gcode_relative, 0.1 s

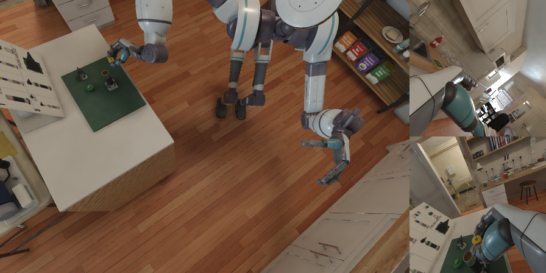R 305 -801 186, 30 -74 -61, -93 -37 0, 19, tips 22 38 153, 30 78 154, 6 78 155. L 791 33 360, 29 -95 -5, -95 -29 -11, 119, tips 21 13 152, 30 -130 154, 6 -130 154. Base. Camera 971 -439 1070, -33 9 -94, -3 99 11

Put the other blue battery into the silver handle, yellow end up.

T1 G91 G1 X4.4 Y-5.9 Z-0.9 A0.0 B0.3 C0.0 S4.3
